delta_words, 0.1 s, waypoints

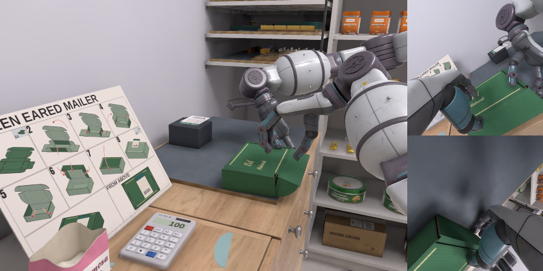R 245 364 961, 13 38 -92, 60 71 38, 52, tips 21 22 153, 30 94 155, 6 94 155. L 206 300 807, -19 98 6, 91 20 -36, 51, tips 21 -22 153, 30 -94 155, 6 -94 155. Base. Camera 422, 0 31 95, 100 -1 0

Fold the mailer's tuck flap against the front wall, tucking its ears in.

R right 1 down 9 tipaway 1 tipright 1 close 14t512517498i500503499m500500500 L right 6 down 37 away 24 tipaway 0 close 1t500500500m500500500 B501500500
